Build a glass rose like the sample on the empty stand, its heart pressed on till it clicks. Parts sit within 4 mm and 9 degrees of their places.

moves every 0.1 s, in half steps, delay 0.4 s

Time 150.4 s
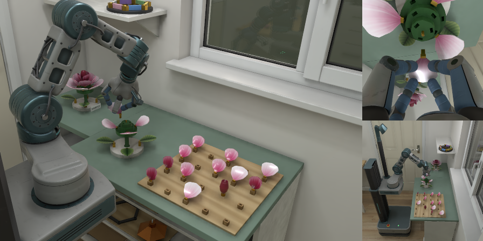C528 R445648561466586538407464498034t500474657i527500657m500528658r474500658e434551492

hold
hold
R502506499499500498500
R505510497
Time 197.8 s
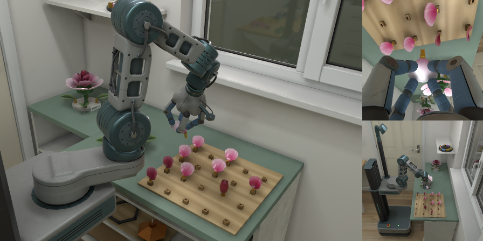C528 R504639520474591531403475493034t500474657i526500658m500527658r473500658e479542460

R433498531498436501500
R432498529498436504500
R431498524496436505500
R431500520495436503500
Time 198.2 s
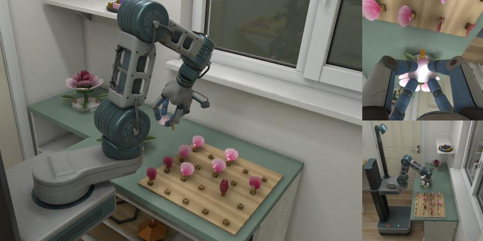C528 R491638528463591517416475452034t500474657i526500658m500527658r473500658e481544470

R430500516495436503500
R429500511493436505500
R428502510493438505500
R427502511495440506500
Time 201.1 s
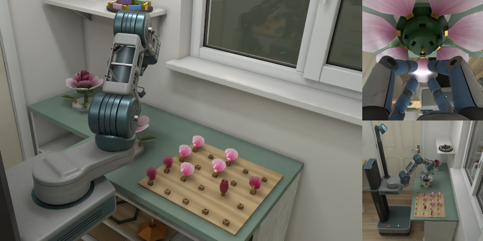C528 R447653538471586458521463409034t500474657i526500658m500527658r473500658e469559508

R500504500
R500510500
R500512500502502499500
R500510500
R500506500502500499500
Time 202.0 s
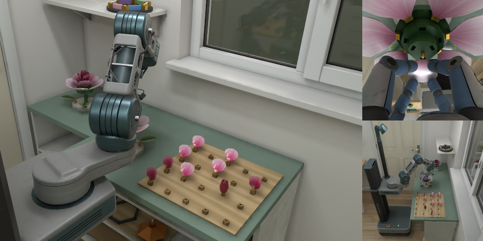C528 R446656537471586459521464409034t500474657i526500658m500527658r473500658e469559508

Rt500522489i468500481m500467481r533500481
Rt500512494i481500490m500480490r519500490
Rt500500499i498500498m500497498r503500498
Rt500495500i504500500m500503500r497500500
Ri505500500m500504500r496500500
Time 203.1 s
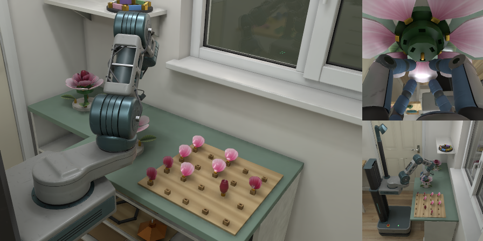C528 R447657537471587460520464409042t500470657i530500657m500531658r469500657e469559508

R512454516
R512438516
R508426511
R505432507t500505500i495500500m500495500r505500500
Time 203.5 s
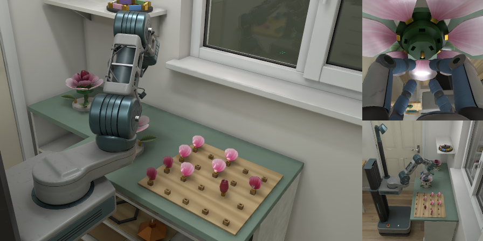C528 R447653539471587460520465409042t500469657i530500657m500531658r469500657e469558508

R501452502
R500474500t500505500i495500500m500495500r505500500
Rt500502500i498500500m500499500r502500500
R500500497t500506498i491500497m500491497r509500497
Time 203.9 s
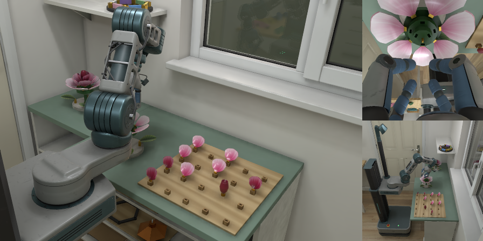C528 R449639542471587461520465408040t500470657i530500657m500529658r470500657e467555508

R500502497t500502500i498500500m500498500r503500500
Rt500505498i491500497m500491497r509500497
Rt500498501i502500501m500502501r498500501
Rt500499501
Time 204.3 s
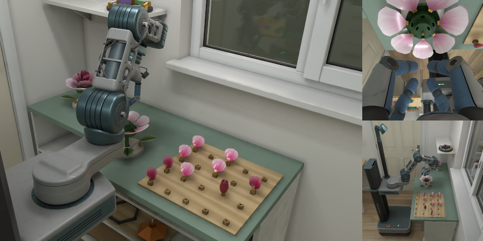C528 R449636542471587460520465409029t500476657i524500657m500524657r476500657e466555509

R504502499499506498500i504500502r496500502
R514504500497516495500
R525506497496526491500e525502490
R534510496492536486500e533504484
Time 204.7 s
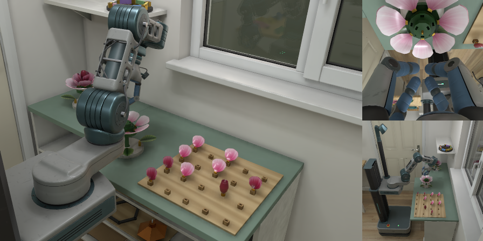C528 R449636541471587460520464409025t500477657i521500656m500521657r479500656e466555509

R544512493490546483500e536504479
R552514490487556482500e542504473
R560518487485566479500e549506465
R568520481483574476500e552504456
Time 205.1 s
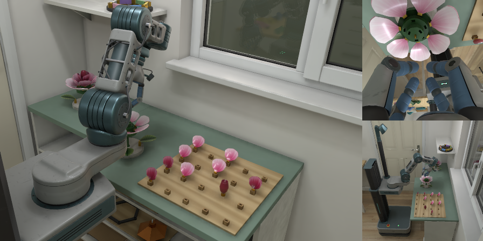C528 R453637541470587461506461408027t500477657i523500658m500523657r477500658e468555508

R570522474483580473500e550502447
R574524469480586472500e549502441
R576526462480592472500e547504435
R577528457479594471500e540504429
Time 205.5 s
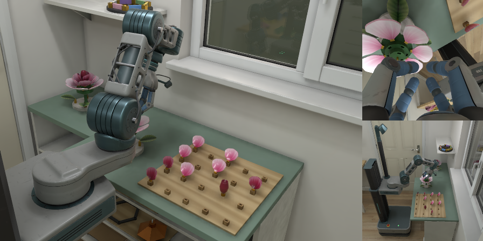C528 R466641538467588467454454424027t500477657i523500658m500523657r477500658e480556500

R574528449479596471500e535506426
R569526446479596474500e530504425
R567526442479594474500e521504426
R563526440480592475500e514504426
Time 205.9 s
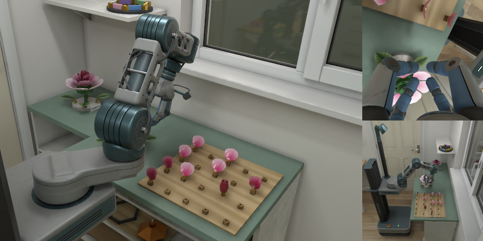C528 R482647531466591476411461479027t500477657i523500658m500523657r477500658e490557487

R555524439483588476500e506504429
R549522441484582477500e501504436
R542520443485576479500e495506437
R536518447487570482500e493504446
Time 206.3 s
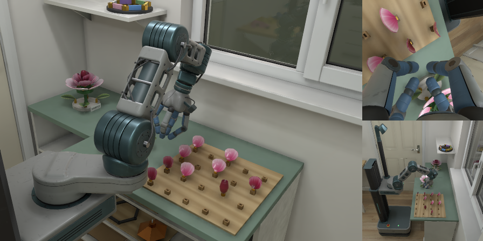C528 R497653518469594484415481548027t500477657i523500658m500523657r477500658e495558471

R528514453490560485500e492502454
R521512460491550487500e491502467
R517510468492540489500e490504473
R513506476494528492500e492506479
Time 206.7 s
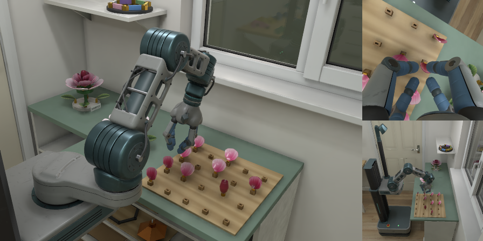C528 R506658506476596489454499589027t500477657i523500658m500523657r477500658e494559458

R507504485497518495500
R503502493
hold
hold
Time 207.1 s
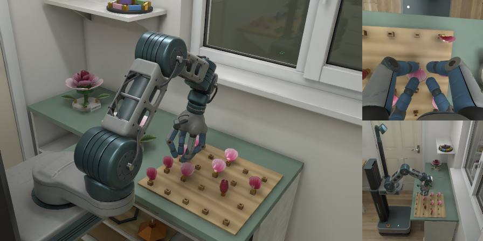C528 R510660499480598490483507598027t500477657i523500658m500523657r477500658e492560452

B502500500
B512500500
B524500500
B530500500
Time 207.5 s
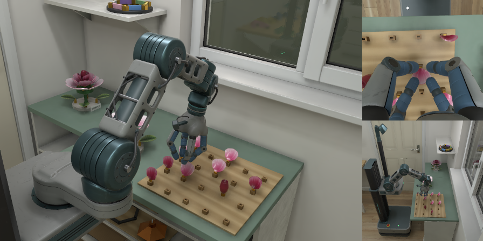C528 R510660498481598490487508599027t500477657i523500658m500523657r477500658e492560451

B524500500
B511500500
hold
hold
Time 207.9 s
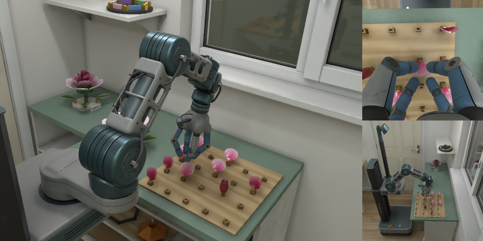C528 R516660506481598490487508599027t500477657i523500658m500523657r477500658e497560458

hold
hold
hold
R500508500
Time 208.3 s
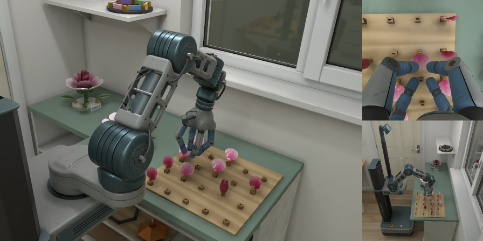C528 R517660508481598490487507599027t500477657i523500658m500523657r477500658e499560461

R500518500
R500522500
R500520500
hold
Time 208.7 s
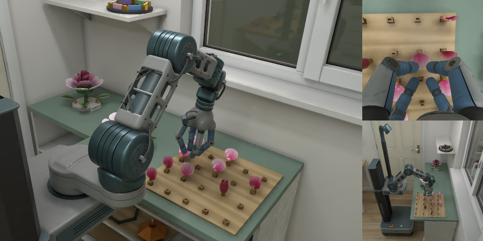C528 R517661508481598490487508599027t500477657i523500658m500523657r477500658e499560461

hold
hold
R501508502495502503500
R501516502489502508500
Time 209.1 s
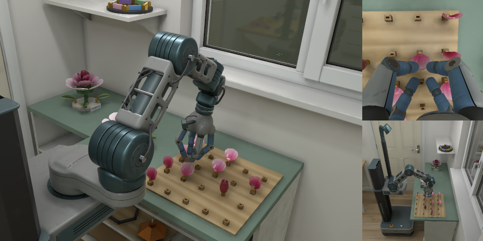C528 R517665508481598490487508599027t500477657i523500658m500523657r477500658e499561462

R498524501487500509500
R495530496489500508500
R493530490493502505500
R492526489
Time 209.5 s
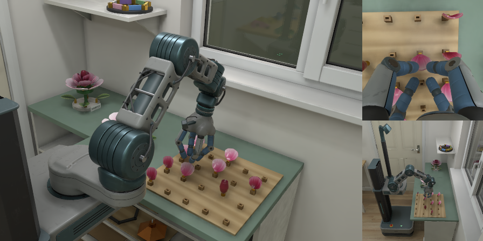C528 R517666508478597486487511599027t500477657i523500658m500523657r477500658e502564465

R493518487500500500500
R494510492
hold
hold
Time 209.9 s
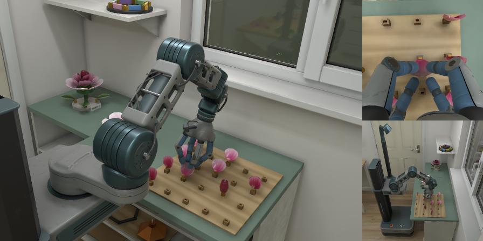C528 R516672506474595481488516598027t500477657i523500658m500523657r477500658e504567468

R500500500t500505500i495500500m500496500r505500500
hold
Rt500505500i495500500m500496500r505500500
Rt500505500i495500500m500496500r505500500
Rt500505500i495500500m500496500r505500500
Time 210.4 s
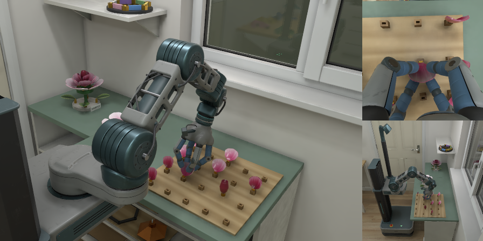C528 R515673505474595481487516598027t500477657i523500658m500523657r477500658e504567468

Rt500505500i495500500m500496500r506500500
Rt500505500i494500500m500495500r501500500
Rt500506500i494500500m500499500
Rt500507500i494500500m500501500
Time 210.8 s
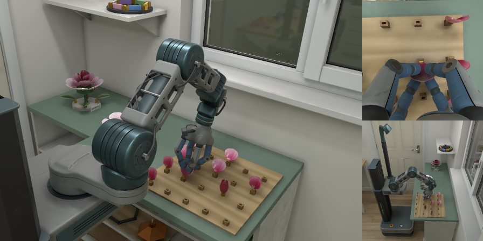C528 R515673505474595481487516598015t500484658i517500658m500518657r483500658e504567468

Rt500507499i493500499
Rt500509494i486500492m500486493r515500493
Rt500516488i475500483m500473485r527500484
R500502500498500501500t500522484i467500475m500466478r535500477
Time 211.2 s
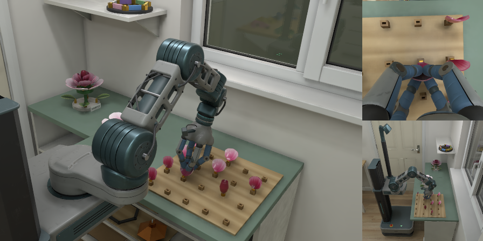C528 R515673505474595481487516598009t500488659i512500659m500516658r483500659e504567468

R501500502495500503500r533500477
R502498503493500505500t500521486m500469479r532500478
R502496503493500505500
R501490502
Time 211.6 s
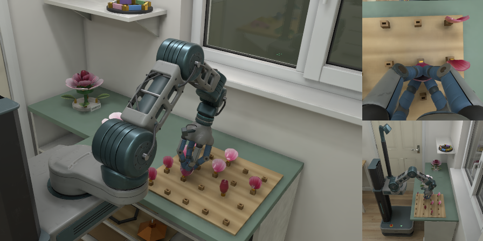C528 R515673505474595481487516598005t500490657i510500658m500514657r486500658e504568468

R501484502498500501500
R500480500
R500482500
R500486500
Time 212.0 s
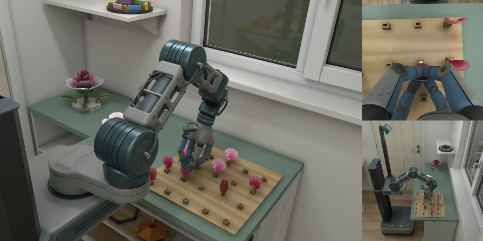C528 R515673505471593477487520597004t500491657i510500658m500513657r486500657e506569471

Ri468500475m500470480
hold
hold
R499492498
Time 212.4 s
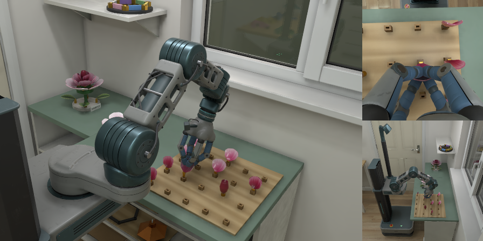C528 R515669505471593477487520597004t500491657i510500658m500513657r486500657e505567470

R499484498
R498470497
R495458496
R492450499500506500500
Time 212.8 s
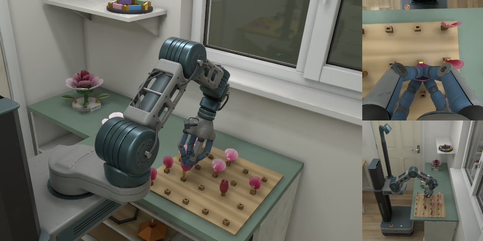C528 R515668505471593477487520597004t500491657i510500658m500513657r486500657e505566470

R488448501498516501500
R480450507500528503500
R474456511500538503500r531500479
R468462518500550503500m500471480e498478480
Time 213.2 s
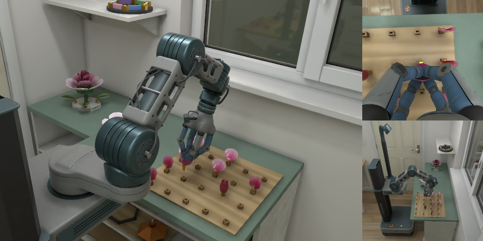C528 R514660505471593477488520597004t500491657i510500658m500513657r486500657e503562466

R463470524500560503500
R459476525500564503500
R457480526501564502500
R455482527502564503500
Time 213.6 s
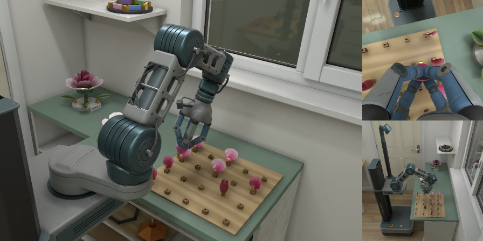C528 R509650508465593486515520597003t500491657i510500658m500513657r486500657e502556463

R455482527502564503500
R455482527501566502500
R455482527501566502500
R454484525502564503500i467499475m500471481
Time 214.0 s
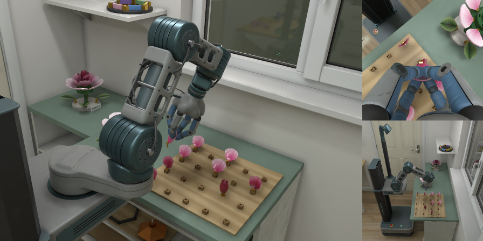C528 R500646513462592504557520580003t500491657i510500658m500513657r486500657e498551458

R453486527502564503500
R451486525501564502500r531499479
R450486523502564499500r531499479
R450488523502564499500r531499479
